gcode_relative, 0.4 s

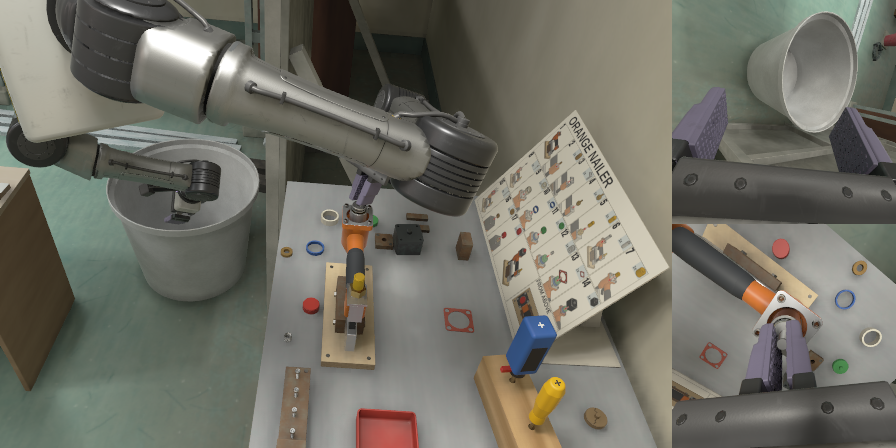R 415 -179 236, -36 -9 -93, -26 97 0, 9. L 161 236 -11, -25 65 -72, 38 75 54, 94. Base. Camera -57 -832 891, 40 62 -67, 87 -48 8

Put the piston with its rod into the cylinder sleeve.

T1 G91 G1 X-0.1 Y0.1 Z-7.5 A0.0 B0.0 C0.0 S0.1
